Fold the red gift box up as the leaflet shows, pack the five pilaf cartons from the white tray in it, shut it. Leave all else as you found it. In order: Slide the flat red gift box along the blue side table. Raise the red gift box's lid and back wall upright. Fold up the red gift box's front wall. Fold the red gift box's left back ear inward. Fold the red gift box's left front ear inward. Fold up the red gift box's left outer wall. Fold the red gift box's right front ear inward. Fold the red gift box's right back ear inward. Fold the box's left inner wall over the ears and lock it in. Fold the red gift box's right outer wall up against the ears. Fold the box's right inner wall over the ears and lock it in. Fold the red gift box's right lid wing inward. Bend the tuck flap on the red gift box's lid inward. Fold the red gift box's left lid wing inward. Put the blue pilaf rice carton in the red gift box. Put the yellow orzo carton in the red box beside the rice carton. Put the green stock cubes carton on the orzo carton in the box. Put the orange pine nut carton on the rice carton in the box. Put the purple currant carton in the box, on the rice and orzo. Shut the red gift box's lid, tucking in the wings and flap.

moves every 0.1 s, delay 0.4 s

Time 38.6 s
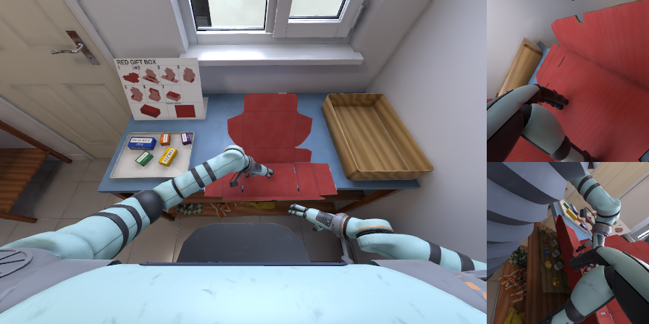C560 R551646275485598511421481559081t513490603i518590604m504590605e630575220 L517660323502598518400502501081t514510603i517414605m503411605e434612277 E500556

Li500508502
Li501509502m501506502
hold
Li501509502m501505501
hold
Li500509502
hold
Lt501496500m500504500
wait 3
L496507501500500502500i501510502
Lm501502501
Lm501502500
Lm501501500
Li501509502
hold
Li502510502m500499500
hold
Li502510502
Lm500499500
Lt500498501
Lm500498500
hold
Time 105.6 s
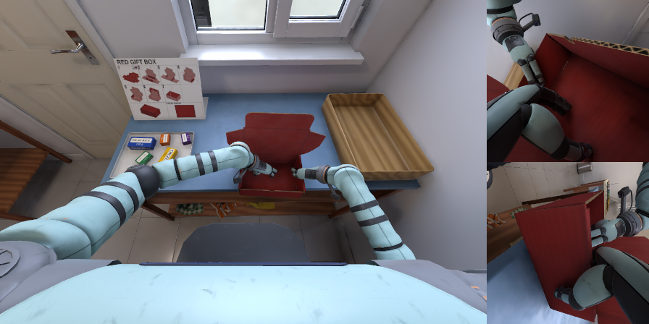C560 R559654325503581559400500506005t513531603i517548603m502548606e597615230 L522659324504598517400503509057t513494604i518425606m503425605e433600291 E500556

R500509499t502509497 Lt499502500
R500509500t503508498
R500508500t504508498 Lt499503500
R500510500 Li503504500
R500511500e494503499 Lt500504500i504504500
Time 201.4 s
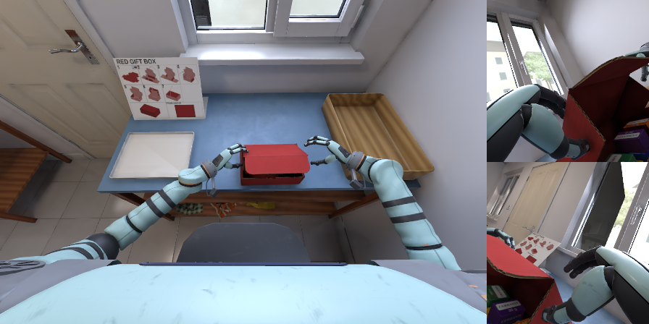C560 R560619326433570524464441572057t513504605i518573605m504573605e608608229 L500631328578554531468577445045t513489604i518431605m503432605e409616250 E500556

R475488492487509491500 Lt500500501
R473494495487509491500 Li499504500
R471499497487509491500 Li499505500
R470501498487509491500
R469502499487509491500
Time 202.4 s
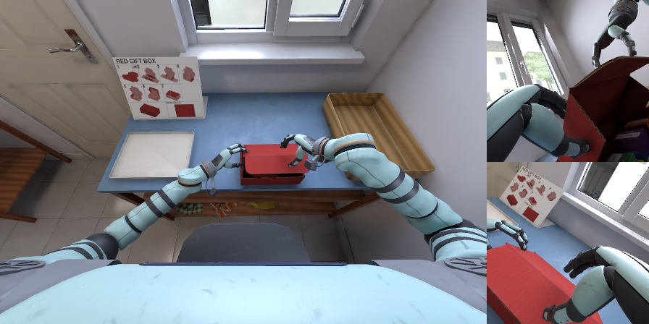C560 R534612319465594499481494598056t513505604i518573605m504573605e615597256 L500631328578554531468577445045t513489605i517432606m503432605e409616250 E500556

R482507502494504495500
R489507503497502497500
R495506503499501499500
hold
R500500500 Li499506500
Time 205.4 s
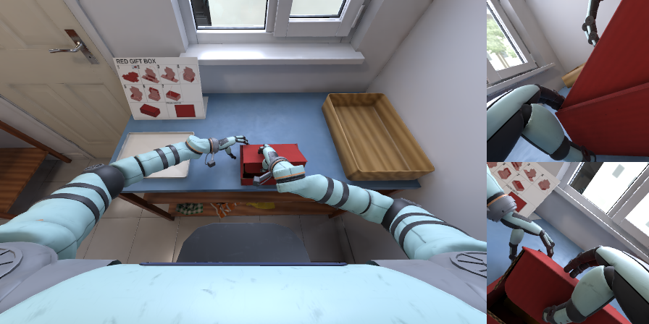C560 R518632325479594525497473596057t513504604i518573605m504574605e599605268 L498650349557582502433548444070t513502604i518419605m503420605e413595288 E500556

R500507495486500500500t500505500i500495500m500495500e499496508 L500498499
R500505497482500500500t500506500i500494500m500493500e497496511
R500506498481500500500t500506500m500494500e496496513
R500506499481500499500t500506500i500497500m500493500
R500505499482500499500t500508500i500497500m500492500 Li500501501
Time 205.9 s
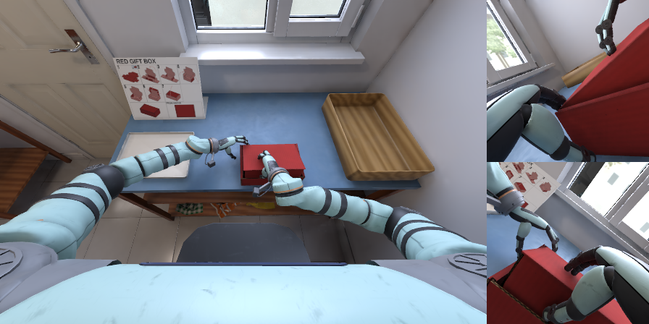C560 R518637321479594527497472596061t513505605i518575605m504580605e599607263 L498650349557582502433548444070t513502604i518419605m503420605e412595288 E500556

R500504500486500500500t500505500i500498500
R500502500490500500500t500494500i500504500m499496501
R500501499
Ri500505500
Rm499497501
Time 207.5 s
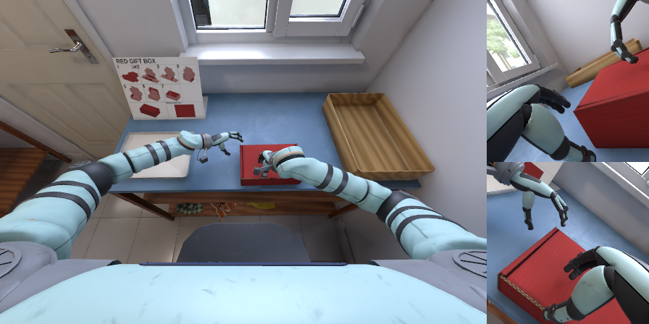C560 R519635319480597489497510599055t513505605i518574605m503571606e597603272 L490644351557582502433548444069t513502604i518420605m503420605e407591288 E500556

R544486501 L479482469
R545489501 L485486474
R545490501 L490491482
R544491501 L496495491
R541492501
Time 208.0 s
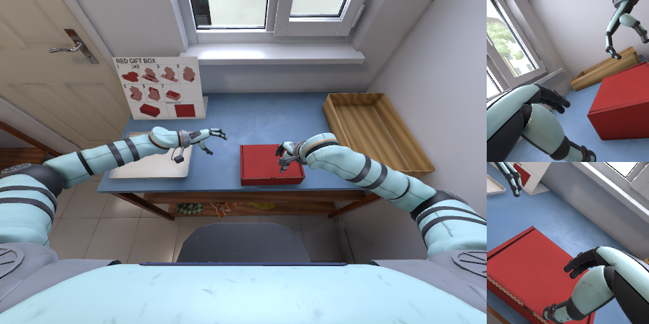C560 R536624320480597489497510599056t513505605i518574605m503573606e610593270 L474632341557582502433548444070t513502604i518419606m503420605e389581280 E500556

R531494501 L500499500
R520496500
R510497499
hold
hold
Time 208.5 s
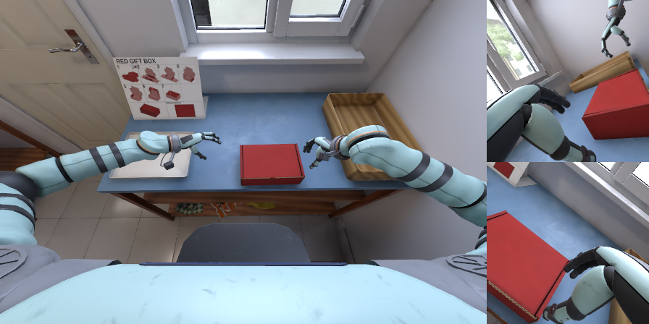C560 R559619321479597489497510599056t513505605i518574605m503573606e626578256 L470628335557582502433548444070t513502604i518419606m503420605e382577274 E500556

hold
hold
hold
hold
hold
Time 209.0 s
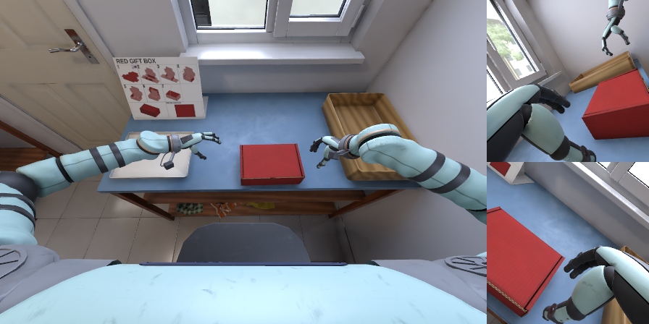C560 R563619321480597489497510599056t513505605i518574605m503573606e629574253 L470629335557582502433548444070t513502604i518419606m503420605e383577274 E500556

hold
hold
hold
hold
hold
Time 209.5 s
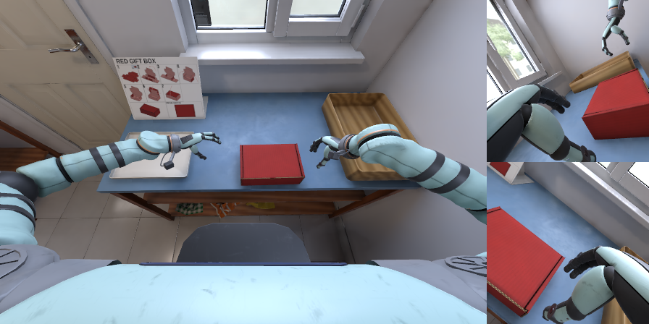C560 R563619321480597489497510599056t513505605i518574605m503573606e629574253 L470629335557582502433548444070t513502604i518419606m503420605e383577274 E500556

done
